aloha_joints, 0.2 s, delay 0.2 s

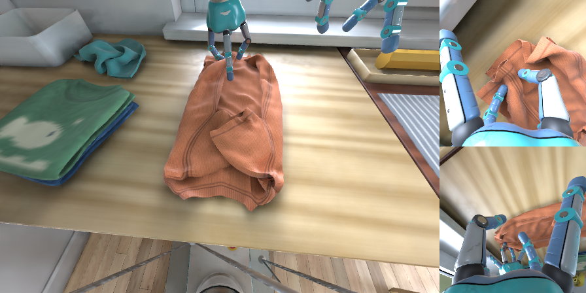R joints 74 54 -69 105 85 -83 -40, 462 -194 137, 4 6 -100, -26 96 5, 34, tips 0 -23 123, 95 0 110, 0 24 123, -93 0 111. L joints 82 1 -81 27 -88 63 -50, 582 -28 24, 11 -18 -98, -3 -98 18, 29, tips 0 21 123, 95 0 110, 0 -21 123, -96 0 109. Torso joints 400. Base. Head 0 56. Camera 148 0 239, 56 0 -83, 0 -100 0
[1.428, 0.009, -1.422, 0.480, -1.539, 1.098, -0.881, 0.23, 0.000, 0.021, 0.123, 0.095, 0.000, 0.110, 0.000, -0.021, 0.123, -0.096, 0.000, 0.109, 1.287, 0.948, -1.209, 1.829, 1.482, -1.444, -0.700, 0.27, 0.000, -0.023, 0.123, 0.095, 0.000, 0.110, 0.000, 0.024, 0.123, -0.093, 0.000, 0.111, 0.400, 0.000, 0.000, 0.000, 0.002, 0.979]

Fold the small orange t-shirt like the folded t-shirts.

[1.438, -0.036, -1.414, 0.410, -1.531, 1.103, -0.906, 0.24, 0.000, 0.022, 0.123, 0.096, 0.000, 0.109, 0.000, -0.023, 0.123, -0.096, 0.000, 0.109, 1.287, 0.947, -1.209, 1.829, 1.482, -1.444, -0.700, 0.27, 0.000, -0.023, 0.123, 0.096, 0.000, 0.109, 0.000, 0.023, 0.123, -0.097, 0.000, 0.108, 0.400, 0.000, 0.000, 0.000, 0.002, 0.978]
